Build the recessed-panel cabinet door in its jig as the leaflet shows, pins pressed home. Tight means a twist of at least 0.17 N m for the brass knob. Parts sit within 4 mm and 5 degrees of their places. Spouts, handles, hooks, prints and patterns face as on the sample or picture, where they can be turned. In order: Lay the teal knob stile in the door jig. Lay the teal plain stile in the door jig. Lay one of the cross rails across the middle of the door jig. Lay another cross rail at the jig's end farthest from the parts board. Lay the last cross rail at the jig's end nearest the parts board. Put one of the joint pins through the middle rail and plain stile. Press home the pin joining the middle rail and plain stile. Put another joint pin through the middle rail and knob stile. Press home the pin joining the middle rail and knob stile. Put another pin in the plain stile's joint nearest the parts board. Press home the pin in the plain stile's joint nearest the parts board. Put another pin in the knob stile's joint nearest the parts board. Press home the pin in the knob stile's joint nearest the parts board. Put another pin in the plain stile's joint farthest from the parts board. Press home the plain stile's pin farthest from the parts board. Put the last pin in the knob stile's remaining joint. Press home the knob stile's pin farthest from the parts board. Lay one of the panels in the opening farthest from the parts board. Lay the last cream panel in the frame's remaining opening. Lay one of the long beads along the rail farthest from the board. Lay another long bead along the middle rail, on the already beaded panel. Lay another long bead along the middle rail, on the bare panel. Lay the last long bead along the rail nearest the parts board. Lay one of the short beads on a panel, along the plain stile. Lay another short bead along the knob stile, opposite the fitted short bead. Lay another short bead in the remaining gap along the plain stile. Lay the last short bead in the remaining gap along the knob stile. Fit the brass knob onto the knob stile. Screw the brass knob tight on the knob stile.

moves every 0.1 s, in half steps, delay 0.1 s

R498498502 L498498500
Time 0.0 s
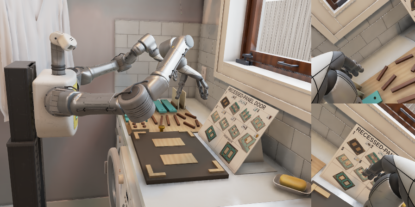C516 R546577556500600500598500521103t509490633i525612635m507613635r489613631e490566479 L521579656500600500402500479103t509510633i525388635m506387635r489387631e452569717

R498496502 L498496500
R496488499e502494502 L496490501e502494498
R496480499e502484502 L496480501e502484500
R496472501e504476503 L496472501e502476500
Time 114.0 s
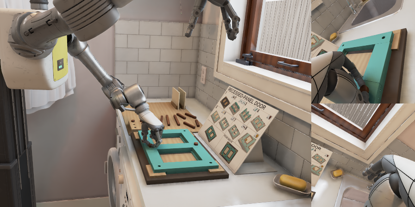C516 R543506459500600500600500495103t509490633i525612635m507613635r489613631e469494400 L505626525500600500417500556002t518462620i520436622m507451568r489453560e452591621

L497506501t500501500i501500500r500501501
Li501499500
L498504504
L497500503t500499500i500499500
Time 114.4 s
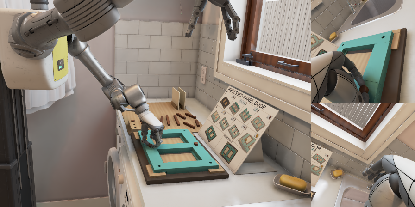C516 R543506459500600500600500495103t509490633i525612635m507613635r489613631e469494400 L505626525500600500417500555005t517465620i520434622m507451568r489454561e452591621

L497498501t500501500i499498500
Li499498500
L499498502t500502500
Lt500501500
hold
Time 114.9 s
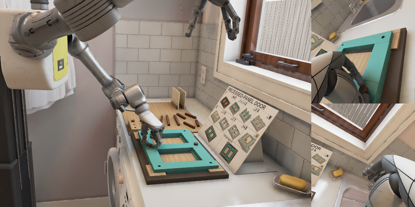C516 R543506459500600500600500495103t509490633i525612635m507613635r489613631e469494400 L505626525500600500417500555008t517466620i519432622m507451568r489454561e452591621

L497496503
L497482503t500499500
L497468503t500500501i500499501m500501503r500501502
L496468505504500506500t500501501i500498501m500501506r500501505
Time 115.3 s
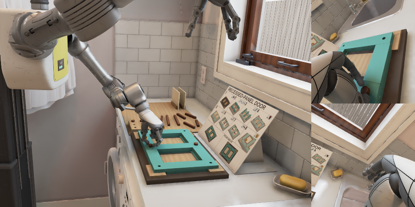C516 R543506459500600500600500495103t509490633i525612635m507613635r489613631e469494400 L505624526500600500417500555008t517466620i519432622m507451568r489454561e452590621

L493474506508500512500t499502501i499498501m500500506r500502507
L488484508513500519500t499502501i499498501m500500507r500501506
L484496510515500524500m500500506r500501505
L488504508511500518500m500501505
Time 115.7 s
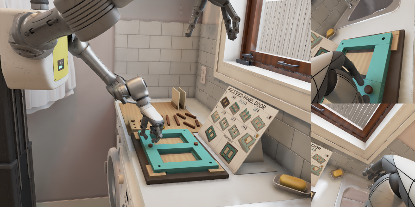C516 R543506459500600500600500495103t509490633i525612635m507613635r489613631e469494400 L503620527489599507417487555011t517468622i518430623m507452576r489456569e457587619

L493512506t500501500m500500502
L496516505503500503500m500500501r500500501
L494518504
L494520504m500500501
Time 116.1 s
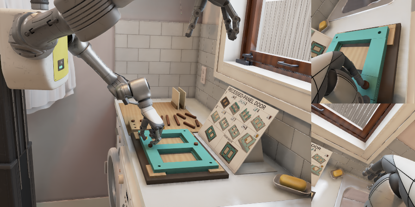C516 R543506459500600500600500495103t509490633i525612635m507613635r489613631e469494400 L502622528483598511419479554011t516469622i518430623m507453579r489457571e459586618

L493526506i499498502
L493530506i499497502
L490532507i499496503
Li498492505
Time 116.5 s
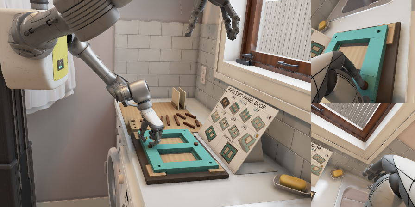C516 R543506459500600500600500495103t509490633i525612635m507613635r489613631e469494400 L502624528484598510418481554009t516469622i519435619m507453580r489456571e458587618

Li498490508
Li497487509
Li497485510
L494526508i496483510
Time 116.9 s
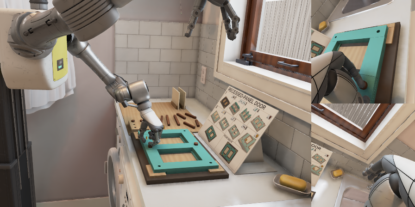C516 R543506459500600500600500495103t509490633i525612635m507613635r489613631e469494400 L502625528484598510418481555008t516469622i520437618m507453580r489456571e458587618

Li496481510
L494524508i496480510
L497512507i496479510
L499498506i496478509e513490499
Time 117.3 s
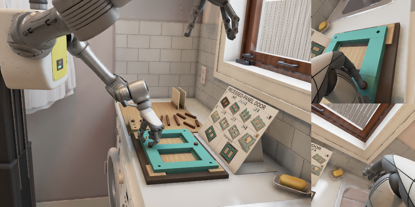C516 R543506459500600500600500495103t509490633i525612635m507613635r489613631e469494400 L501624528484598510418481555009t516469622i519436621m507453580r489456571e458587618

L503478503504500502500i496478507
L503462508i496480505
L492462532
L481470562i501509497
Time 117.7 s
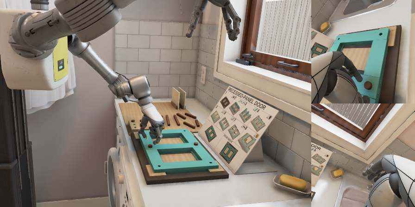C516 R544506459499600500600501495103t509490633i525612635m507613635r489613631e469494400 L502618529483598511419480554020t516469622i515414629m507453580r489456571e460585618

L472484586i502514495
L471494599i502513495
L471500603
L472500601
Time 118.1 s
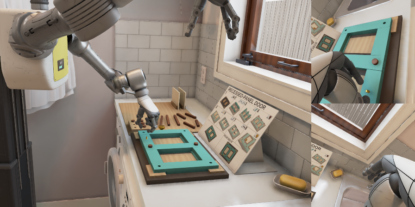C516 R543506459500600500600500495103t509490633i525612635m507613635r489613631e469494400 L496615548484598511418480554013t516469622i517427624m507453580r489456571e453583634

L472500601500500500500i500501500
L472500601498500499500
L469500602497500497500e422452590
L469500602496500494500i500501500e414444589
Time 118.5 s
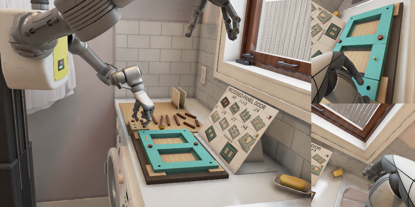C516 R543506459500600500600500495103t509490633i525612635m507613635r489613631e469494400 L491615570485598510418482555013t516470622i518428623m507453580r489456571e438577654

L469500602493500490500
L469500602492500488500
L469500602492500488500
L471502599492500488500
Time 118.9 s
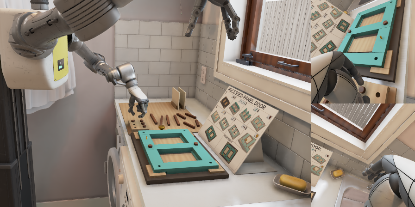C516 R543506459500600500600500495103t509490633i525612635m507613635r489613631e469494400 L485615593492600505417491556012t516469622i518429623m507453580r489456571e416563672

L475516581492500488500
L481530562495500491500
L490534533498500495500
L496528509
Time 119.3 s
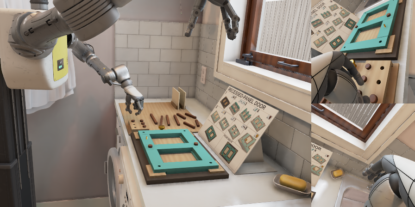C516 R543506459500600500600500495103t509490633i525612635m507613635r489613631e469494400 L480620609500600500417500556012t516470622i518429623m507453580r489456571e397549681

L498516499
L498506499
hold
hold
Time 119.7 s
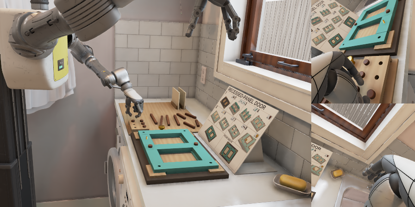C516 R543506459500600500600500495103t509490633i525612635m507613635r489613631e469494400 L480623609500600500417500556012t516469622i518429623m507453580r489456571e395551680

hold
hold
L499498497
hold
hold
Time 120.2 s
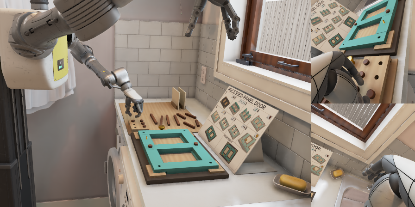C516 R543506459500600500600500495103t509490633i525612635m507613635r489613631e469494400 L480623609500600500417500556012t516469622i518429623m507453580r489456571e395551680

hold
L496514498
L496528498500498500500
L498530499
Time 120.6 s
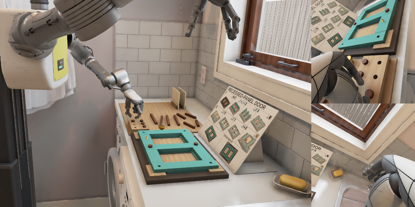C516 R543506459500600500600500495103t509490633i525612635m507613635r489613631e469494400 L480625609500600500417500556012t516469622i518429623m507453580r489456571e395552679

L498524499500500500500
L496514498
hold
hold
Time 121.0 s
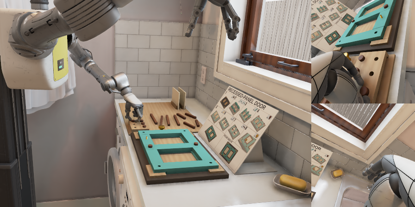C516 R543506459500600500600500495103t509490633i525612635m507613635r489613631e469494400 L480629608500600500417500556012t516469622i518429623m507453580r489456571e395556678

Lt500497500i500502501
L497502501t501496500i501504501
Lt501496501
Lt501496500i501505500
Lt501495500i500504500
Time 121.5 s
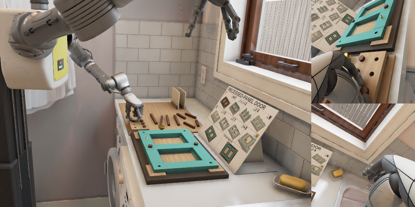C516 R543506459500600500600500495103t509490633i525612635m507613635r489613631e469494400 L481629608500600500417501556007t517466622i519432623m507453580r489456571e395556678

Lt500499500i500504501
Lt500499500i499500500
Lt500496499i500503499m500500498r500500498
Lt501494498i501504498m500500496r500500497
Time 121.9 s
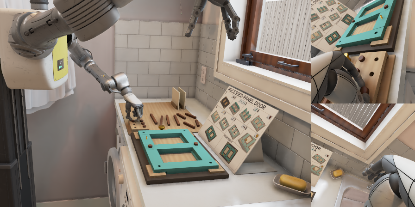C516 R543506459500600500600500495103t509490633i525612635m507613635r489613631e469494400 L480629608500600500417500556005t517465623i518434623m507453580r489456571e395556678

Lr500500497
Lt500495498i501505498m500500497r500500497
Lt500495499m500500497r500500497
Lt500495499i500504499m500500497r500500497
